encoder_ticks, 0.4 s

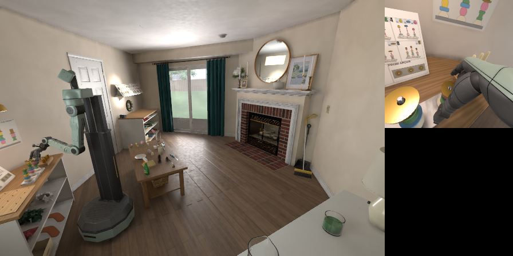R joints 90 7 104 9 -69 22, 149 -571 128, 37 -12 -92, -26 -97 2, 83, tips 19 -13 147, 20 125 148, 8 52 89, -14 48 79. Torso joints 685. Base. Camera 1353 1292 853, -94 -16 -29, -15 99 -4
3076,2130,3233,2152,1268,2300,83,19,-13,147,20,125,148,8,52,89,-14,48,79,685,0,0,2048

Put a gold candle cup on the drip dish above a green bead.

3118,2152,3216,2159,1238,2205,67,20,-1,149,20,115,150,8,52,89,-14,48,79,685,0,0,2048
